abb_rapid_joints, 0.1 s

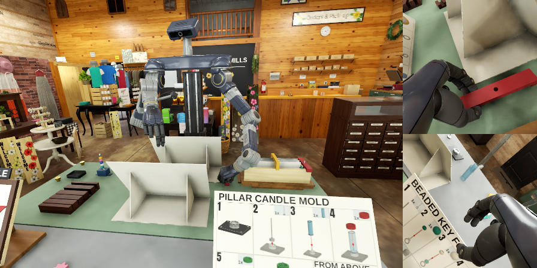R joints 4 52 -33 81 24 -87 10, 595 -25 1199, 0 0 -100, 91 42 1, 39, tips 15 20 124, 23 74 126, 7 74 125, -10 41 66, -21 39 60. L joints 64 38 -90 54 82 -83 -93, 334 246 870, -34 0 -94, 1 100 -1, 24, tips 15 -27 125, 24 -65 126, 6 -66 126, -10 -41 66, -22 -39 60. Torso joints 802. Base. Camera 1273 236 1446, -94 -13 -30, -12 99 -3
T_ROB_R: MoveAbsJ [4.2,52.3,-33.0,80.7,24.3,-86.9,9.5], vmax, fine, tool0;
T_ROB_R: g_MoveTo 39.3;
T_ROB_R: Set_thumb [15.0,19.7,124.0];
T_ROB_R: Set_index [23.4,74.0,125.6];
T_ROB_R: Set_middle [6.7,74.0,125.4];
T_ROB_R: Set_ring [-9.7,40.6,65.8];
T_ROB_R: Set_little [-21.0,38.9,59.7];
T_ROB_L: MoveAbsJ [63.9,38.1,-90.3,54.5,82.4,-82.7,-93.2], vmax, fine, tool0;
T_ROB_L: g_MoveTo 23.6;
T_ROB_L: Set_thumb [15.1,-26.8,124.8];
T_ROB_L: Set_index [24.1,-65.1,125.9];
T_ROB_L: Set_middle [6.1,-65.7,125.6];
T_ROB_L: Set_ring [-9.8,-40.5,65.9];
T_ROB_L: Set_little [-21.5,-39.1,59.7];
Set_torso [801.5];
Set_base [0.0,0.0,0.0];

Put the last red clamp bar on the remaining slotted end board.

T_ROB_R: g_MoveTo 38.9;
T_ROB_R: Set_thumb [14.9,20.1,123.9];
T_ROB_R: Set_index [23.3,74.1,125.6];
T_ROB_R: Set_ring [-9.8,40.7,65.6];
T_ROB_R: Set_little [-20.7,38.8,59.7];
T_ROB_L: g_MoveTo 8.4;
T_ROB_L: Set_thumb [15.0,-31.7,123.9];
T_ROB_L: Set_index [23.2,-61.7,125.0];
T_ROB_L: Set_middle [6.1,-64.2,125.5];
T_ROB_L: Set_ring [-9.8,-40.6,65.3];
T_ROB_L: Set_little [-21.5,-39.1,58.7];
Set_base [-0.1,0.2,0.0];
